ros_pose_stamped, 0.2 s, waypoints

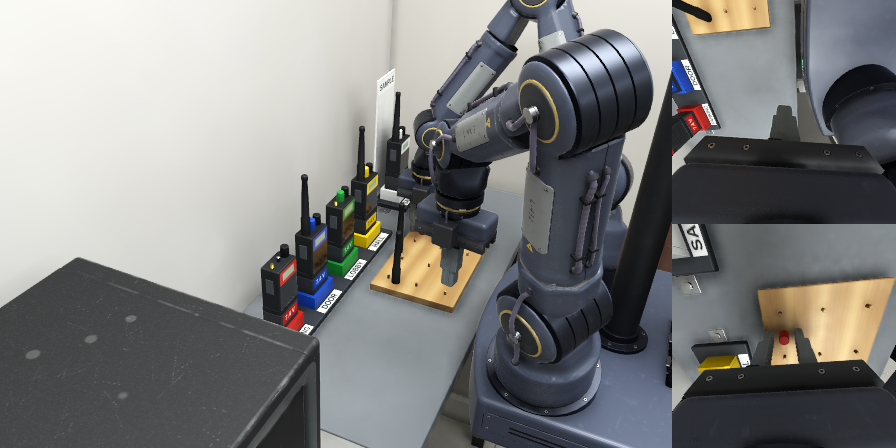R 381 -240 30, 0 0 -100, -100 0 0, 30. L 224 99 170, 0 0 -100, -99 17 0, 0. Base. Camera 17 915 763, 38 -77 -52, -89 -45 1
right_pose: {position: {x: 0.3811, y: -0.2401, z: 0.0305}, orientation: {x: -0.708, y: 0.706, z: 0.000, w: 0.000}}
right_gripper: {position: 0.0300}
left_pose: {position: {x: 0.2245, y: 0.0989, z: 0.1704}, orientation: {x: 0.645, y: -0.764, z: 0.000, w: 0.000}}
left_gripper: {position: 0.0000}
base: {forward: 0.0000, left: 0.0000, turn_left: 0.000}

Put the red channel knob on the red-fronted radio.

right_pose: {position: {x: 0.3811, y: -0.2399, z: 0.0306}, orientation: {x: -0.708, y: 0.706, z: -0.001, w: 0.001}}
right_gripper: {position: 0.0000}
left_pose: {position: {x: 0.2245, y: 0.0989, z: 0.1702}, orientation: {x: 0.645, y: -0.764, z: 0.000, w: 0.000}}
left_gripper: {position: 0.0001}
base: {forward: -0.0001, left: 0.0000, turn_left: 0.000}
